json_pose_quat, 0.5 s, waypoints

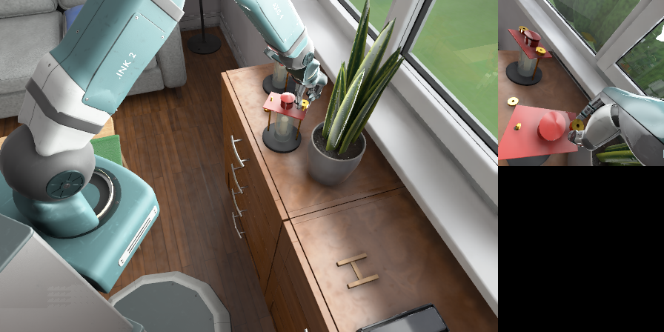R 619 -259 172, -4 10 -99, 83 -55 -9, 11, tips 15 29 124, 15 64 125, 7 45 63. Base. Camera -89 -353 810, 56 20 -80, 37 -93 3
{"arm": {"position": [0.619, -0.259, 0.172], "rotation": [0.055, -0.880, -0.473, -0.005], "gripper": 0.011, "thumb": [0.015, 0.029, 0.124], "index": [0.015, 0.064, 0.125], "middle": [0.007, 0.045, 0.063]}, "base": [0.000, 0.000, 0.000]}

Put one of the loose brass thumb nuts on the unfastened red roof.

{"arm": {"position": [0.618, -0.259, 0.165], "rotation": [0.054, -0.880, -0.472, -0.004], "gripper": 0.000, "thumb": [0.015, 0.039, 0.122], "index": [0.017, 0.055, 0.123]}}
